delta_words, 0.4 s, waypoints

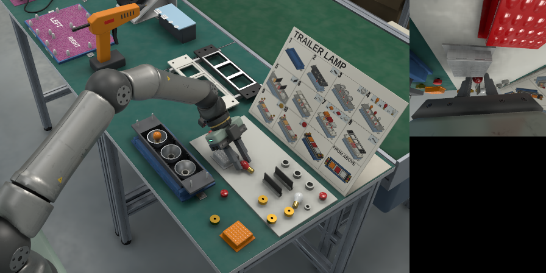R 115 1066 973, 49 74 -46, 68 0 73, 28. Base. Camera 1089, 1 70 71, 100 -1 0

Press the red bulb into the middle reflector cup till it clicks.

R up 7 close 28 B500500500
